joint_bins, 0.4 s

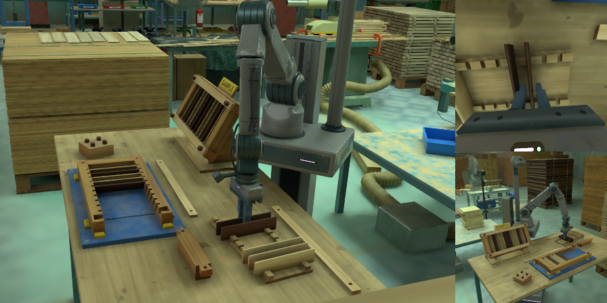R joints 3 44 10 121 -24 17 66, 477 43 45, 0 0 -100, -63 -78 0, 20. Torso joints 613. Base. Camera 1730 534 754, -86 -38 -35, -42 91 4

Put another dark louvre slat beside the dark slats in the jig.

128 128 128 128 128 128 128 0 128 128 128 128
